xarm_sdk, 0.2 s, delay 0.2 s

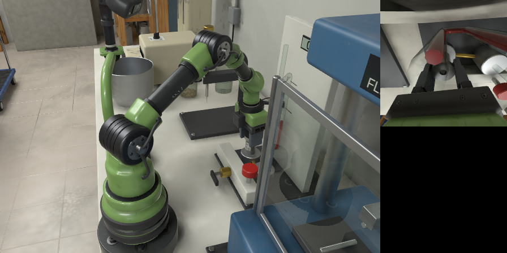R 357 191 91, 10 1 -99, 12 -99 0, 41. Camera -9 -486 605, 22 81 -54, 97 -26 0
arm.set_servo_cartesian([356.7, 191.0, 90.9, -179.9, -5.9, 7.0])
arm.set_gripper_position(372)

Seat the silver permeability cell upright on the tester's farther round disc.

arm.set_servo_cartesian([354.6, 190.6, 95.4, -180.0, -5.9, 7.0])
arm.set_gripper_position(543)
